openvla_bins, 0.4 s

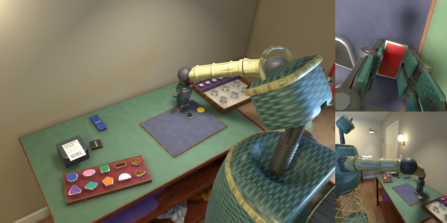R 85 -27 1788, -5 77 64, -50 -57 65, 31. Camera 1156, 4 -76 -65

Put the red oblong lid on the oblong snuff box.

128 123 123 128 128 128 53
